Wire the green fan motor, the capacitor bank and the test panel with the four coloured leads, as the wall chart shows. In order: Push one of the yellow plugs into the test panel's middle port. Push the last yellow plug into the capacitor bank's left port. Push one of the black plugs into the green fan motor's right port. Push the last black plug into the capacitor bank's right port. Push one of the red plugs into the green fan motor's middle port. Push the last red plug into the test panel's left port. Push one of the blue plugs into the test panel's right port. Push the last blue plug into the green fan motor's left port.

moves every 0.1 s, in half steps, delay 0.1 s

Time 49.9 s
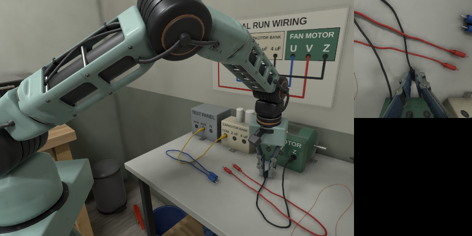C520 R565605399509598515413500550011e500495338

hold
hold
hold
R500476500
R498452502
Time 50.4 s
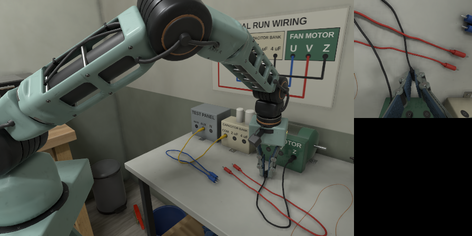C520 R565605399509598515413500550010e500495338

R491442507500502500500
R484446516500506500500
R474464536500512502500
R464484555500518502500
R461498566498522500500
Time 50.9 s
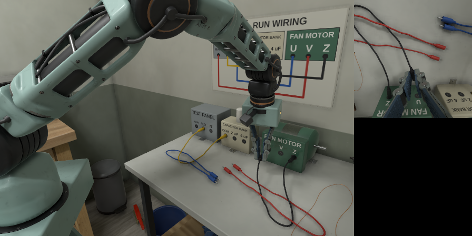C520 R562592403510598515416500554010e496487340

R462500573500522500500
R468500577500522500500e494498554
R474502578500520500500
R481506570500518500500
R486508555502514500500
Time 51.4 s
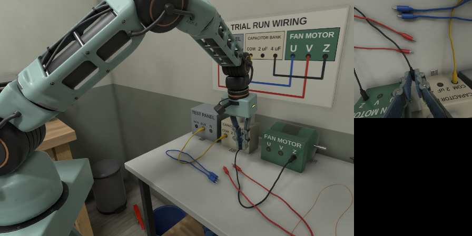C520 R552593425513599512430501571010e493485355

R493508533502508500500
R497508514
hold
hold
hold
R506500503504500496500
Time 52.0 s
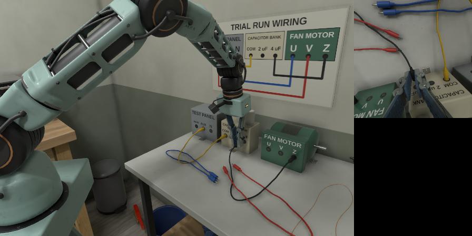C520 R551594431513598512434500575010e493487361

R509502507507500493500
R511502509505500492500
R513500511
R515498514
R515500514
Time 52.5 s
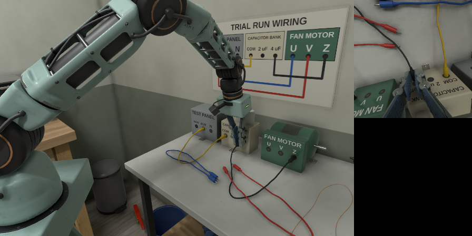C520 R553594433517597515434500575010e493487362

R514498516502500498500
R516496516504500496500
R518496518507500495500
R520494520507500493500
hold
